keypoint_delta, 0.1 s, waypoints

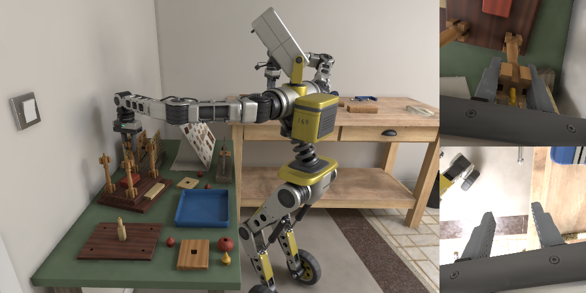R 293 323 1595, 1 100 0, -20 0 98, 46. L -385 465 1095, 0 100 0, -95 0 31, 29. Base. Camera 633, 0 39 92, 100 0 0

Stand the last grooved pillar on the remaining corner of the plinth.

R500500500501500500499500500 L501507500527500491472500509 B500500500
